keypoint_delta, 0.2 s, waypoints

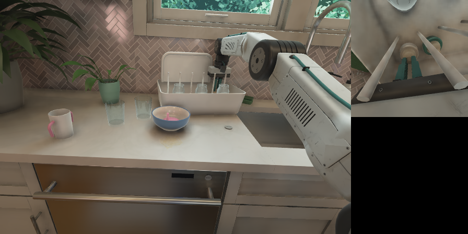R 240 253 968, -2 99 10, -98 0 -17, 12. Camera 328, 2 41 91, 100 -5 0

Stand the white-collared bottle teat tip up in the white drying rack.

R500512499496499500504499502
